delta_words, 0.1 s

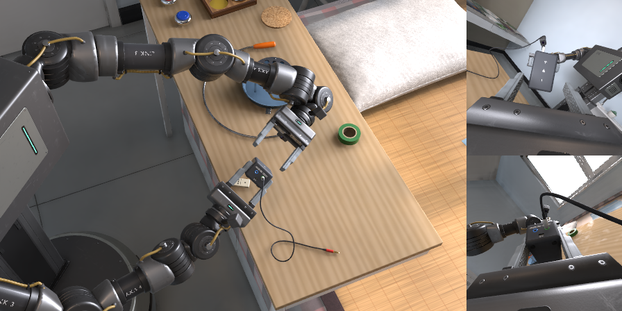R 35 1215 738, 65 -18 74, 72 45 -53, 55. L 70 1228 806, -58 -1 -82, -73 -45 52, 80. Camera 1381, -2 84 55, 100 2 0

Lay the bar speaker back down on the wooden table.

R left 1 up 1 near 1 tipaway 0 close 10 L left 1 down 14 away 5 tipnear 2 tipleft 1
